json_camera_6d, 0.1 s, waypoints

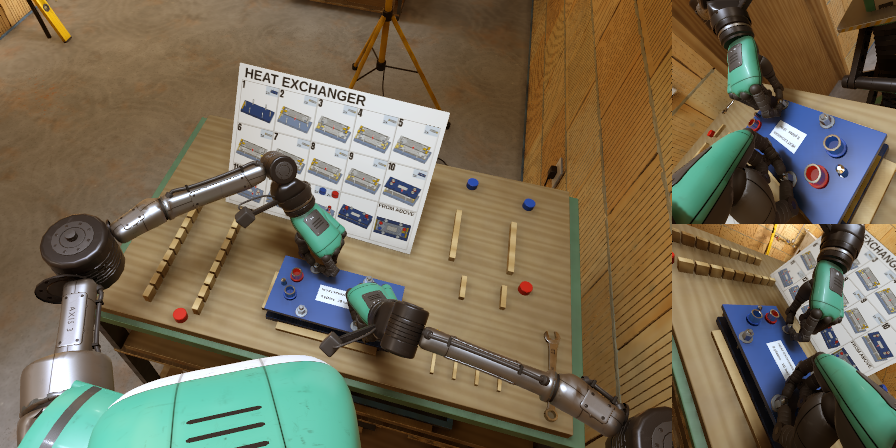R 42 182 903, -4 59 81, -31 -77 55, 1, tips 16 36 106, 19 59 109, 6 45 63, -10 43 56, -22 42 51. L -36 83 971, -3 59 81, -76 -53 36, 2, tips 19 -35 107, 18 -59 109, 6 -45 63, -10 -43 56, -22 -42 51. Base. Camera 907, 4 -59 -81
{"right": {"position": [0.042, 0.182, 0.903], "rotation": [-0.952, 0.227, -0.208, -0.306, -0.775, 0.554], "gripper": 0.001, "thumb": [0.016, 0.036, 0.106], "index": [0.019, 0.059, 0.109], "middle": [0.006, 0.045, 0.063], "ring": [-0.010, 0.043, 0.056], "little": [-0.022, 0.042, 0.051]}, "left": {"position": [-0.036, 0.083, 0.971], "rotation": [-0.644, 0.603, -0.470, -0.764, -0.535, 0.361], "gripper": 0.002, "thumb": [0.019, -0.035, 0.107], "index": [0.018, -0.059, 0.109], "middle": [0.006, -0.045, 0.063], "ring": [-0.010, -0.043, 0.056], "little": [-0.022, -0.042, 0.051]}, "base": [0.000, 0.000, 0.000]}

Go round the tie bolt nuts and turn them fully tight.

{"right": {"position": [0.040, 0.183, 0.904], "rotation": [-0.841, 0.419, -0.341, -0.540, -0.690, 0.483], "gripper": 0.000, "thumb": [0.020, 0.053, 0.095], "index": [0.022, 0.040, 0.096], "middle": [0.006, 0.043, 0.069], "ring": [-0.010, 0.041, 0.061], "little": [-0.021, 0.040, 0.055]}, "left": {"position": [-0.037, 0.083, 0.972], "rotation": [-0.650, 0.598, -0.469, -0.759, -0.539, 0.365], "gripper": 0.000, "thumb": [0.018, -0.053, 0.095], "index": [0.023, -0.037, 0.092], "middle": [0.006, -0.045, 0.063], "ring": [-0.011, -0.043, 0.056], "little": [-0.021, -0.041, 0.052]}, "base": [0.000, 0.000, 0.001]}
